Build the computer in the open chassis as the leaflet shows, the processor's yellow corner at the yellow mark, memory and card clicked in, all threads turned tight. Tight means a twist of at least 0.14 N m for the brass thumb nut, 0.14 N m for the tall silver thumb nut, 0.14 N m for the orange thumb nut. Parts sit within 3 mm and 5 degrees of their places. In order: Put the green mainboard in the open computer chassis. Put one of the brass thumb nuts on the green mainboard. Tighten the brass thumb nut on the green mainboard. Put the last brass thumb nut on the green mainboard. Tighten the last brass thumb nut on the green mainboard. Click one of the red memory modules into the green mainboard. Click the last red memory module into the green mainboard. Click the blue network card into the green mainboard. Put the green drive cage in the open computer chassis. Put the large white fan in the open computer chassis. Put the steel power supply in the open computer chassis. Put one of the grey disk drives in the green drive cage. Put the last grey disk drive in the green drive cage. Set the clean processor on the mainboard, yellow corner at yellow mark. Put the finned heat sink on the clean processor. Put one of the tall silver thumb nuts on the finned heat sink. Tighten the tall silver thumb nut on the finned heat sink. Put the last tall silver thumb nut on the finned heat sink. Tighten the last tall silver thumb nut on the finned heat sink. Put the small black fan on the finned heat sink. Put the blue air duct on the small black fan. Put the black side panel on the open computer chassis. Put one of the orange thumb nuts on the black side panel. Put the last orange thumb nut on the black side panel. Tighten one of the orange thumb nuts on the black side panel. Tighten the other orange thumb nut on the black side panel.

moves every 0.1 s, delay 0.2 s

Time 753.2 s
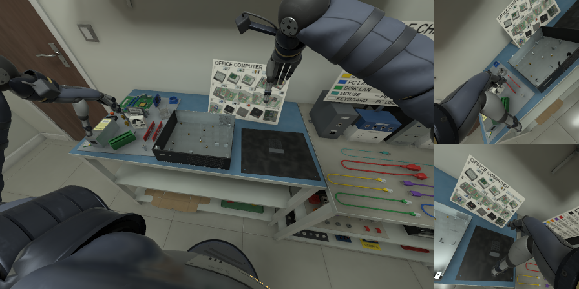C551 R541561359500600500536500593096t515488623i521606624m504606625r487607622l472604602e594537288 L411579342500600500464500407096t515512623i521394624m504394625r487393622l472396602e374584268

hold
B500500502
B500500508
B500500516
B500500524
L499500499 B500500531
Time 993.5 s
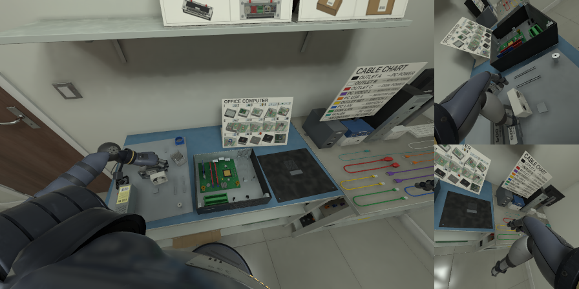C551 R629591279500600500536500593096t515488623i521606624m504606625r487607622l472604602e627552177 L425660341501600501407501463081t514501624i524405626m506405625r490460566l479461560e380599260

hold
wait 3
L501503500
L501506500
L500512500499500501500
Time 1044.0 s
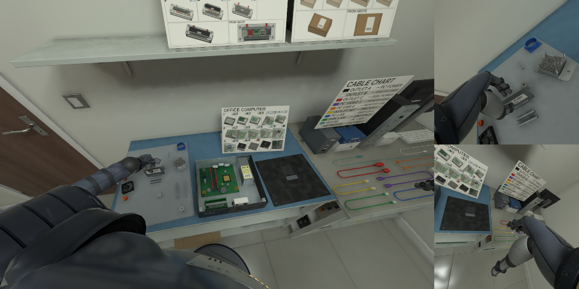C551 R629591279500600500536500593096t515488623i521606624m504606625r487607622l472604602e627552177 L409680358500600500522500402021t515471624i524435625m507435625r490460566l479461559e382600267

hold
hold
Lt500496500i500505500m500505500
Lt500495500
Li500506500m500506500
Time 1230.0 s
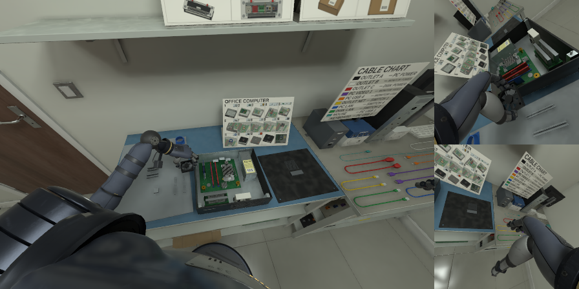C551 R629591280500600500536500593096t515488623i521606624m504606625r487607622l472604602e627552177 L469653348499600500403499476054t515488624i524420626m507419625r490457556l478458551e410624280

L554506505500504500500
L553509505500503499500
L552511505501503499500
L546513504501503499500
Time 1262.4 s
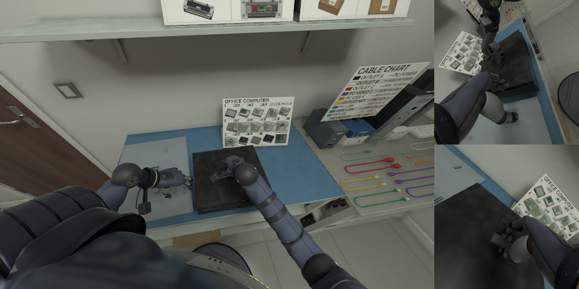C551 R516654338500600508483493598018t515529624i524563625m506563626r490543556l478541551e569629250 L463643310500600500412500453064t515493625i524413626m507414626r490460566l478461560e399616237

R500498499
hold
hold
hold
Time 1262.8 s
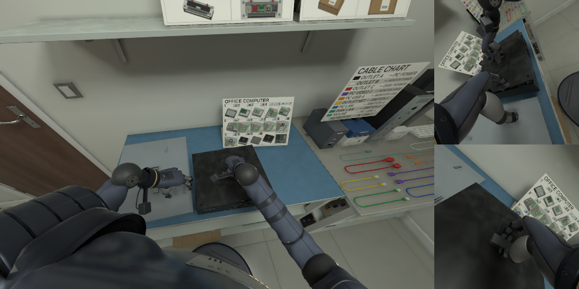C551 R516654338500600508483493598018t514529624i524563625m507563626r490543556l478541551e569629250 L463643310500600500412500453064t515493625i524413626m507414626r490460566l478461560e399616237

R500497499500501500500
R500497499500502500500t504525491i497487496m499487494
hold
R499498499501502500500
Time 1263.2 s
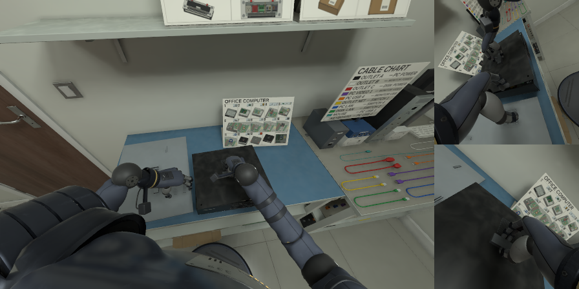C551 R516654338500600507484493598018t514529624i524563625m506563626r490543556l478541551e568629250 L463643310500600500412500453064t515493625i524413626m507414626r490460566l478461560e399616237

R500498499501503500500
hold
R500497500500502500500
hold
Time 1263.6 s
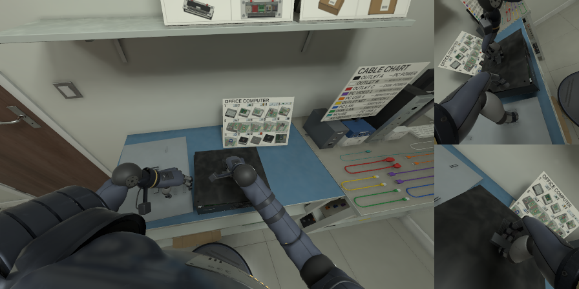C551 R516654338500600508487492599018t516530624i523563626m506563626r490543556l478541551e568630249 L463643310500600500412500453064t515493625i524413626m507414626r490460566l478461560e399616237

hold
hold
hold
hold
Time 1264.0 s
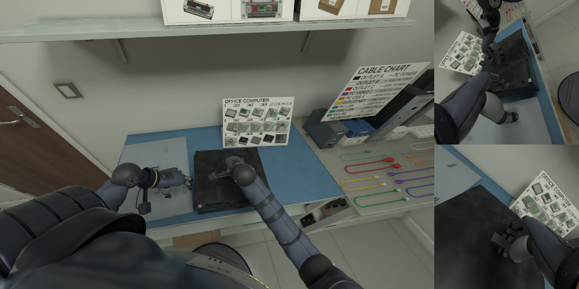C551 R516654338500600507488493599018t516529624i523563626m506563626r490543556l478541551e567630249 L463643310500600500412500453064t515493625i524413626m507414626r490460566l478461560e399616237

R500497499
hold
Rt501525491
hold
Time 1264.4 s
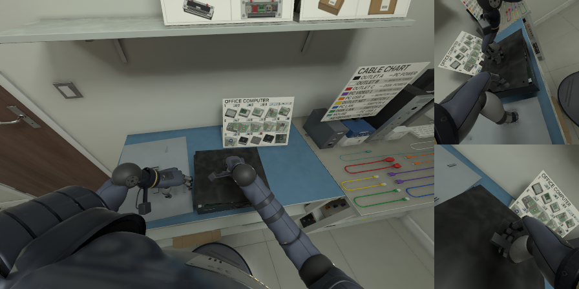C551 R516654338500600507488493599018t516529624i523563626m506563626r490543556l478541551e567630249 L463643310500600500412500453064t515493625i524413626m507414626r490460566l478461560e399616237

hold
hold
hold
R500498499501499500500
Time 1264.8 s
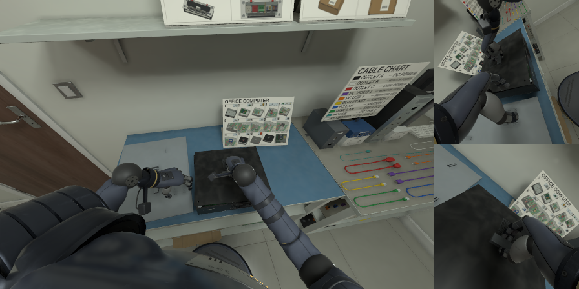C551 R516654338500600507488493599018t515530624i523563626m506563626r490543556l478541551e567630249 L463643310500600500412500453064t515493625i524413626m507414626r490460566l478461560e399616237

R500498499501498501500
R500497499501498501500
R501497500501498501500
R500497500501498501500
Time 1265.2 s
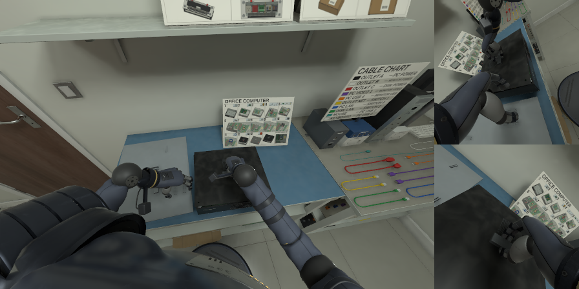C551 R516654337500600508486492599018t515530624i523563626m506563626r490543556l478541551e568630249 L463643310500600500412500453064t515493625i524413626m507414626r490460566l478461560e399616237

R500497499500498501500
R500497499500498500500
R500497499501498500500
R500498499501498501500
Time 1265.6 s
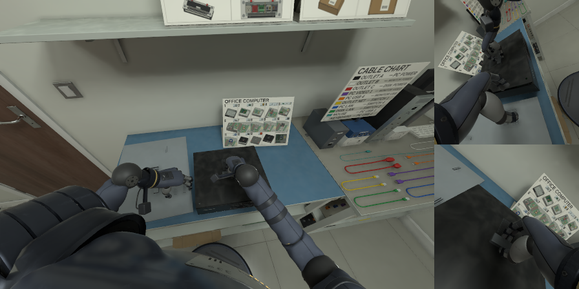C551 R516654337499600508483492598018t515530624i523563626m506563626r490543556l478541551e569630249 L463643310500600500412500453064t515493625i524413626m507414626r490460566l478461560e399616237

hold
hold
R500497500
hold
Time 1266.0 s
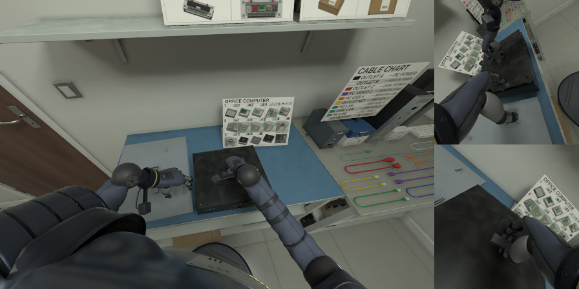C551 R516654337498600509482491598018t515530624i523563626m506563626r490543556l478541551e570630248 L463643310500600500412500453064t515493625i524413626m507414626r490460566l478461560e399616237

hold
hold
hold
hold
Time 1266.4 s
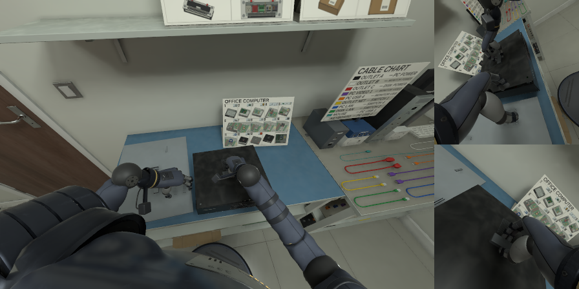C551 R516654338498600509482491598018t515530624i523563626m506563626r490543556l478541551e570630249 L463643310500600500412500453064t515493625i524413626m507414626r490460566l478461560e399616237

R500497499
hold
hold
hold
R500498499
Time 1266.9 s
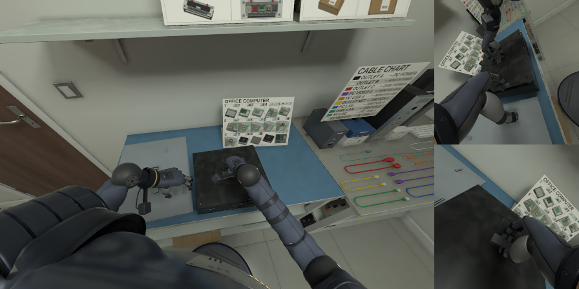C551 R516653338498600509482491598018t515530624i523563626m506563626r490543556l478541551e570630249 L463643310500600500412500453064t515493625i524413626m507414626r490460566l478461560e399616237

hold
R500498499500501500500
R500498499500502500500
hold
R500499500501501501500
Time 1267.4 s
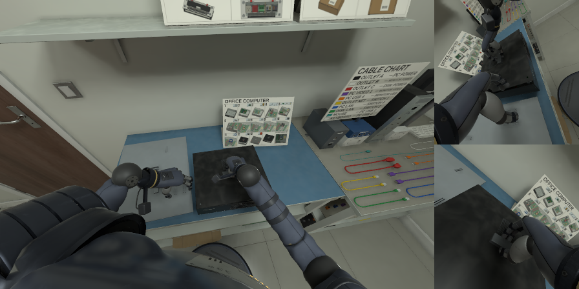C551 R516654337498600508483491598018t515530624i523563626m506563626r490543556l478541551e569630248 L463643310500600500412500453064t515493625i524413626m507414626r490460566l478461560e399616237

R500501500
R500502499500501500500
R500502499
R499502499
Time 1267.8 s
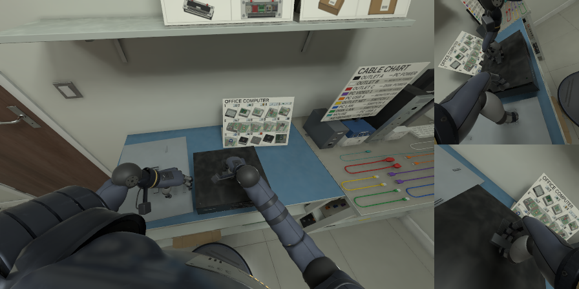C551 R516655337497600509484491598018t515530624i523563626m506563626r490543556l478541551e569630248 L463643310500600500412500453064t515493625i524413626m507414626r490460566l478461560e399616237

R500501499
R500500499
hold
hold
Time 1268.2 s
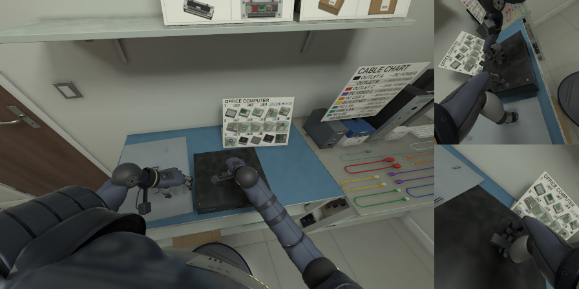C551 R516656337497600509485491598018t515530624i523563626m506563626r490543556l478541551e569630247 L463643310500600500412500453064t515493625i524413626m507414626r490460566l478461560e399616237

hold
hold
hold
R500498500
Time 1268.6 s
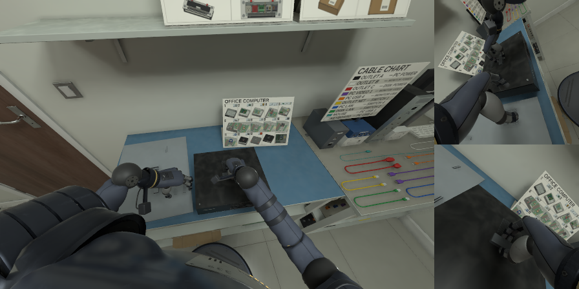C551 R516656337497600509485491598018t515530624i523563626m506563626r490543556l478541551e569630247 L463643310500600500412500453064t515493625i524413626m507414626r490460566l478461560e399616237

R500499500
R500500500
R500501499
R499501499
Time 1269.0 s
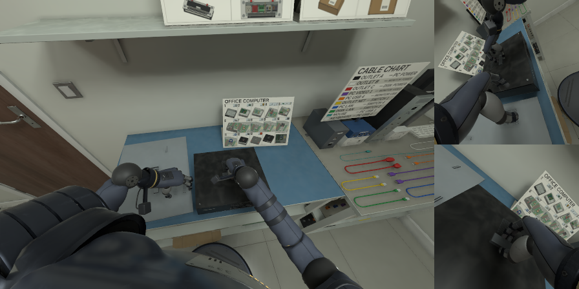C551 R516657338497600509485491598018t515530624i523563626m506563626r490543556l478541551e569630247 L463643310500600500412500453064t515493625i524413626m507414626r490460566l478461560e399616237

R500500499
hold
hold
hold
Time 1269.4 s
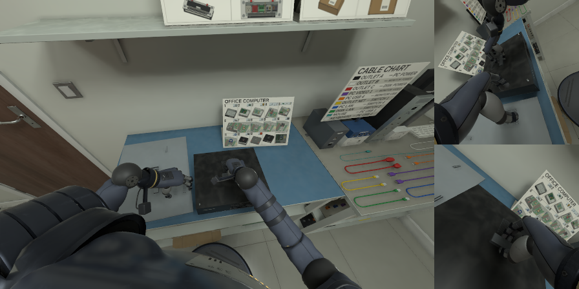C551 R516658337497600509485491598018t515530624i523563626m506563626r490543556l478541551e569630247 L463643310500600500412500453064t515493625i524413626m507414626r490460566l478461560e399616237

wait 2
R500500500t501513497i500493498m500493497 L494502502500499500500t500493500i500505500m500509500
Rt500499500i500499500m500499500 L487504505500498500500t500490500i500509500m500512500
Rt500499500i500502500m500502500 L477507509500497500500t500490500m500512500
Rt500498500i499503500m500503500 L467510514500497500500t500490499i500510499m500506499
Rt500497500i499504500m500504500 L458512518500496500500t500492500m500506500e494492494
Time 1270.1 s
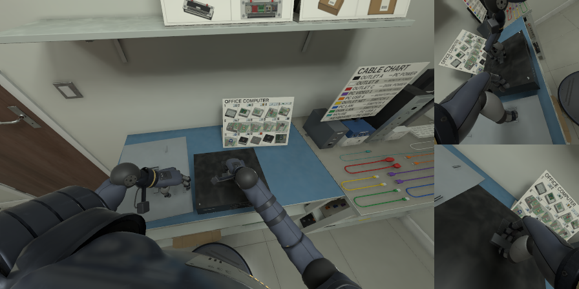C551 R516658338497600509485491598021t515528625i524564626m506564626r490543556l478541551e569630247 L459644312500600500413500451049t515485625i524420626m507423626r490460566l478461560e397614236

Rt500493500i500508500m500508500r500499502l500499501 L453514520500495500500t500497500i500507500m500504500
R500498500t500493500r500498504l501497503 L452515521500494500500t500497500i500504500
R501494499m500504499r500499503l501498505 L451515521501494501500t500492498i500505499m500504498r500500499l501500499
R503487499t500499500r500499506 L451515521501495501500t500498500i500501500m499500500r499500500l501500500
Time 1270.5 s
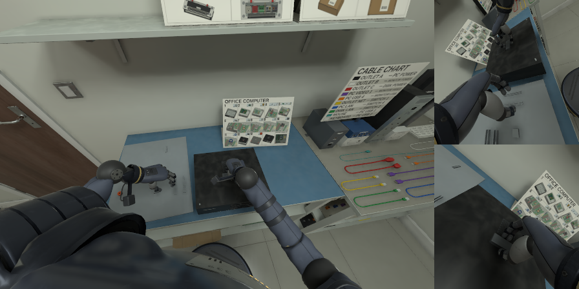C551 R516658338497600509485491598032t515523624i523570626m506570626r490542557l478541551e569630247 L440650320501600500416501445034t515478625i524428626m506430625r490460566l478461560e395611235

R508480499500501500500 L451515521500495500500m500499500
R517475497499502500500r500499505l500500502 L451514521500495500500
R528472496499503500500t500501500i501499499r500500502e520494503 L451514521500494501500
R538473493499504500500r500500502l500500502e536489504 L452514521500494501500t500501500
